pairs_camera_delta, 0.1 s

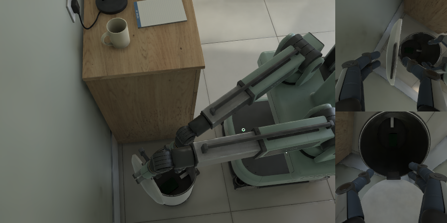R 23 229 1318, -20 56 81, 59 72 -35, 77, tips 0 -48 146, 12 46 147, -12 47 147. L -86 243 1142, -29 34 90, 79 -45 42, 48, tips 0 34 146, 12 -32 147, -12 -32 147. Camera 1735, -2 -43 -90

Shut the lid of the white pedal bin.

R: position x=-3 y=-47 z=-52 rotation rx=+0.4 ry=-0.1 rz=-0.2 grip=-1 thumb thumb_x=+0 thumb_y=-1 thumb_z=+0 index index_x=+0 index_y=+0 index_z=+0 middle middle_x=+0 middle_y=+0 middle_z=+0 | L: position x=+0 y=+0 z=+0 grip=+1 thumb thumb_x=+0 thumb_y=+0 thumb_z=+0 index index_x=+0 index_y=+0 index_z=+0 middle middle_x=+0 middle_y=+0 middle_z=+0
